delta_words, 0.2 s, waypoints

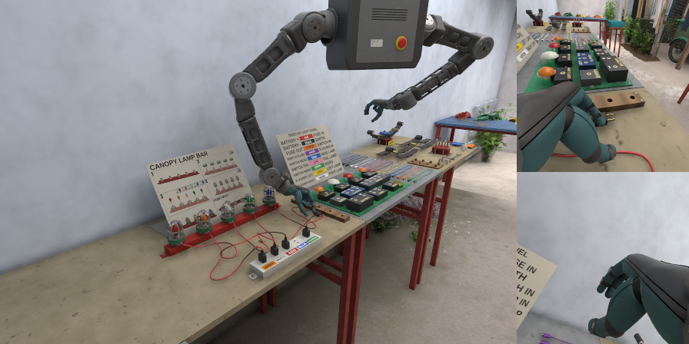R 597 261 1656, -27 82 51, -39 -58 72, 42, tips 15 18 124, 24 75 126, 6 75 125, -10 40 66. L 196 554 1118, 41 81 -43, -72 -1 -70, 20, tips 15 -21 125, 15 -69 125, 6 -43 74, -10 -40 66. Base. Camera 588, -1 32 95, 100 2 0

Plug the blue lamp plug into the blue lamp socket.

R right 0 tipaway 0 close 1t500500500r500501499 L up 10 away 10 tipaway 0 open 1t500500500i501498501m500500500r500500500 B500499500
